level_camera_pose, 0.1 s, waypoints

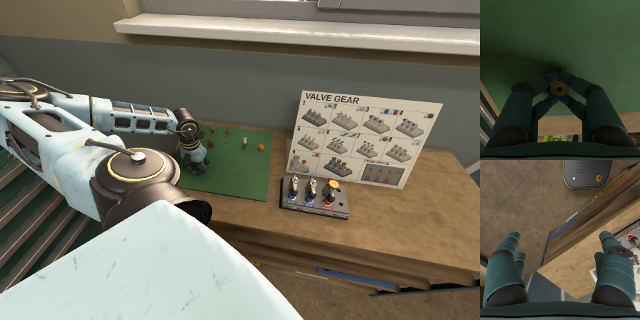R 418 262 -76, 0 100 0, -63 0 78, 112, tips 19 -66 131, 19 66 131, -19 66 131, -19 -66 131. L -159 540 405, 0 100 0, 96 0 -26, 0, tips 19 5 131, 19 -8 131, -19 -7 130, -19 7 130. Base. Head 51 50. Camera 566, 0 77 64, 100 0 0
R604565231500600500437500578112t500500500i500500500m500500500r500500500 L460635351500600500596500474000t500500500i500500500m500500500r500500500 B500500500 E500500

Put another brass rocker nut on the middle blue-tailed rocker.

R605565231500600500437500578112 L467627349500600500599500490000t500493497i500511495m500509496r500492496 E498500
